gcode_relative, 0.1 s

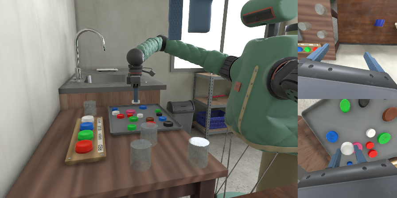R 626 -158 72, 0 0 -100, 0 100 0, 41. L 559 522 334, 0 0 -100, 0 100 0, 110. Camera 621 776 301, -7 -97 -24, -100 6 1

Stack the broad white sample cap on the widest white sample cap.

T1 G91 G1 X16.9 Y15.0 Z1.2 A0.0 B0.0 C-1.2 S35.6
T2 G91 G1 X0.1 Y-0.1 Z0.0
